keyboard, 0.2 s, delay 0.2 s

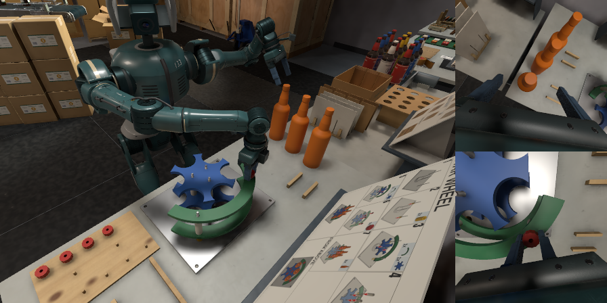R 96 576 559, 0 100 0, 54 0 84, 29. L 252 421 983, 45 85 -27, -51 0 -86, 110. Base. Camera 724, 2 65 76, 100 -3 0

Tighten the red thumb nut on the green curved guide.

R> e20 x29
